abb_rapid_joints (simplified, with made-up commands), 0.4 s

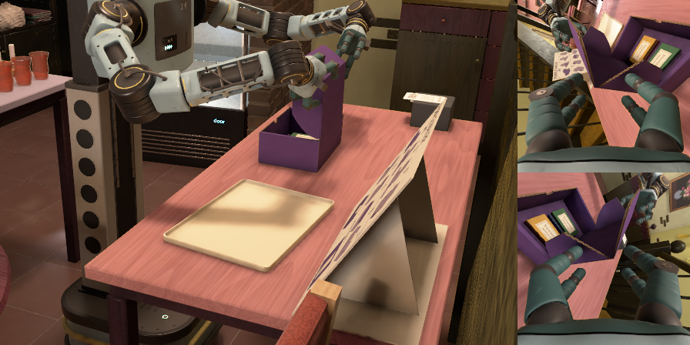R joints 60 45 -45 81 123 -75 -40, 550 -123 998, 4 91 -41, 41 36 84, 55, tips 18 -36 131, 19 35 131, -19 35 131, -19 -36 131. L joints 58 46 -43 83 122 -74 -38, 547 125 998, 5 -91 -41, -42 35 -84, 56, tips 19 36 131, 19 -35 131, -19 -35 131, -19 35 131. Torso joints 609. Base. Camera 923 -1469 1366, -33 86 -39, 93 37 3
T_ROB_R: MoveAbsJ [59.9,45.5,-45.2,81.0,123.1,-74.9,-39.6], v10, fine, tool0;
T_ROB_R: g_MoveTo 55.2;
T_ROB_R: Set_thumb [18.4,-36.2,131.2];
T_ROB_R: Set_index [18.6,35.2,131.3];
T_ROB_R: Set_middle [-18.6,35.2,130.9];
T_ROB_R: Set_ring [-18.6,-36.1,131.3];
T_ROB_L: MoveAbsJ [58.2,46.3,-43.4,83.1,122.1,-74.2,-38.2], v10, fine, tool0;
T_ROB_L: g_MoveTo 55.5;
T_ROB_L: Set_thumb [18.8,36.3,130.6];
T_ROB_L: Set_index [18.6,-35.4,131.3];
T_ROB_L: Set_middle [-18.6,-35.2,131.0];
T_ROB_L: Set_ring [-18.6,35.4,131.1];
Set_torso [609.4];
Set_base [0.0,0.0,0.0];

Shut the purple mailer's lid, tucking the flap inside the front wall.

T_ROB_R: MoveAbsJ [59.9,45.2,-45.9,81.6,122.9,-73.8,-39.3], v10, fine, tool0;
T_ROB_R: Set_thumb [18.4,-35.7,131.6];
T_ROB_R: Set_index [18.6,35.3,131.1];
T_ROB_R: Set_middle [-18.6,35.5,130.9];
T_ROB_R: Set_ring [-18.6,-35.7,131.3];
T_ROB_L: MoveAbsJ [58.1,45.6,-43.8,83.6,121.5,-73.2,-37.6], v10, fine, tool0;
T_ROB_L: g_MoveTo 55.2;
T_ROB_L: Set_thumb [17.8,35.3,130.6];
T_ROB_L: Set_index [18.6,-36.1,131.3];
T_ROB_L: Set_middle [-18.6,-35.6,131.0];
T_ROB_L: Set_ring [-18.6,35.8,131.1];
Set_torso [610.9];
